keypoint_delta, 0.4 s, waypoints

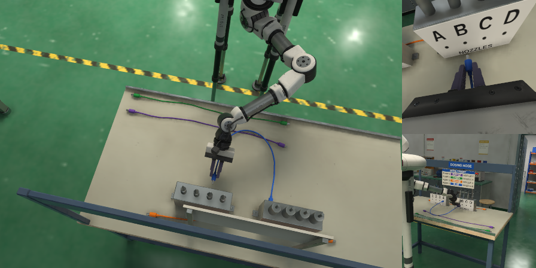R 69 1227 374, -18 68 -71, -97 -3 23, 16. Base. Camera 2149, 1 91 41, 100 -1 0

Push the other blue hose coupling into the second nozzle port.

R490500473489500503521501495 B500500500
